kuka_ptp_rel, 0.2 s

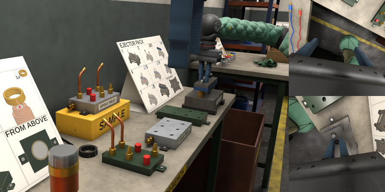R joints 135 74 -117 129 -72 95 -15, 542 -380 134, 0 0 -100, 93 -38 0, 15. L joints 148 73 -109 115 -59 116 -133, 515 452 351, 0 0 -100, 0 -100 0, 110. Torso joints 505. Camera 465 835 403, 25 -93 -28, -96 -27 4

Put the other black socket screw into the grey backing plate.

R: PTP_REL {A1 -0.07, A2 -0.03, A3 0.06, A4 0.00, A5 -0.04, A6 0.08, A7 1.24}
R: GRIP(22.9)
